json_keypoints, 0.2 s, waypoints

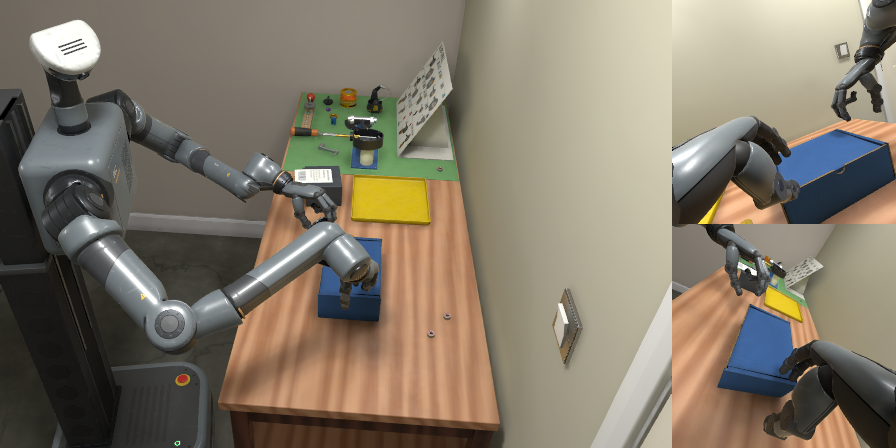R 633 -227 929, -5 3 -100, 56 83 0, 60, tips 17 9 124, 27 85 124, 6 85 125, -13 40 67. L 585 32 930, 33 -51 -80, -85 21 -48, 33, tips 17 -22 124, 26 -72 125, 6 -71 125, -13 -40 67. Base. Camera 436 -1217 1893, 12 79 -61, 99 -13 3
{"right": {"points": [640.0, -231.3, 1048.7, 611.0, -260.3, 929.1, 655.8, -194.5, 928.8], "thumb": [16.9, 8.7, 123.5], "index": [27.0, 84.8, 124.3], "middle": [5.6, 84.8, 124.7], "ring": [-13.1, 40.2, 66.7]}, "left": {"points": [546.2, 93.0, 1025.8, 563.0, 37.9, 917.2, 607.9, 26.6, 942.8], "thumb": [16.9, -22.1, 123.5], "index": [25.8, -71.9, 124.7], "middle": [5.6, -71.3, 124.6], "ring": [-13.1, -40.3, 66.6]}, "base": [0.0, 0.0, 0.000]}

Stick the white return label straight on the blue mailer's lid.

{"right": {"points": [644.9, -221.7, 1051.7, 622.4, -262.9, 934.3, 658.5, -191.6, 929.6], "thumb": [17.0, 8.5, 123.5], "index": [26.7, 85.0, 124.3], "middle": [5.6, 85.0, 124.7], "ring": [-12.9, 39.6, 67.5]}, "left": {"points": [530.6, 145.3, 1017.7, 562.8, 88.7, 913.5, 605.6, 81.3, 944.3], "thumb": [16.9, -22.3, 123.5], "index": [25.7, -71.4, 124.5], "middle": [5.6, -71.4, 124.4], "ring": [-13.1, -39.9, 66.6]}}
